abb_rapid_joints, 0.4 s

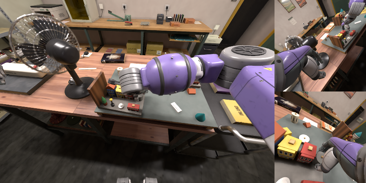R joints 106 19 -99 116 51 -102 124, 444 -12 86, 2 2 -100, 89 -45 0, 34, tips 14 21 124, 24 70 125, 6 71 125, -10 43 56. L joints 117 106 -70 112 112 -80 -20, 330 430 282, 0 0 -100, -87 49 0, 29, tips 15 -24 124, 24 -68 125, 6 -70 125, -10 -40 66. Torso joints 479. Base. Head 0 49. Camera 140 0 466, 66 0 -75, 0 -100 0
T_ROB_R: MoveAbsJ [106.3,19.3,-99.4,116.0,50.8,-102.1,123.8], vmax, fine, tool0;
T_ROB_R: g_MoveTo 34.3;
T_ROB_R: Set_thumb [14.4,21.2,124.0];
T_ROB_R: Set_index [24.4,70.4,125.1];
T_ROB_R: Set_middle [6.1,70.5,124.7];
T_ROB_R: Set_ring [-10.0,43.2,55.7];
T_ROB_L: MoveAbsJ [117.0,106.1,-70.3,112.2,111.5,-80.4,-19.7], vmax, fine, tool0;
T_ROB_L: g_MoveTo 29.5;
T_ROB_L: Set_thumb [15.1,-24.5,124.4];
T_ROB_L: Set_index [23.6,-68.3,125.3];
T_ROB_L: Set_middle [6.0,-69.5,125.5];
T_ROB_L: Set_ring [-9.8,-40.0,65.9];
Set_torso [478.5];
Set_base [0.0,0.0,0.0];
Set_head [-0.1,48.6];

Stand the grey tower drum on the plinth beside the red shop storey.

T_ROB_R: MoveAbsJ [106.3,19.3,-99.4,116.2,50.9,-102.4,123.8], vmax, fine, tool0;
T_ROB_R: g_MoveTo 40.0;
T_ROB_R: Set_thumb [14.3,19.0,124.1];
T_ROB_R: Set_index [24.4,72.9,125.1];
T_ROB_R: Set_middle [6.5,73.0,124.8];
T_ROB_R: Set_ring [-10.0,41.7,55.7];
T_ROB_L: MoveAbsJ [117.1,106.1,-70.2,112.1,111.6,-80.5,-19.7], vmax, fine, tool0;
T_ROB_L: g_MoveTo 29.4;
T_ROB_L: Set_thumb [14.9,-24.2,124.4];
T_ROB_L: Set_index [24.0,-68.6,125.3];
T_ROB_L: Set_middle [5.9,-70.3,125.5];
T_ROB_L: Set_ring [-9.8,-40.0,66.0];
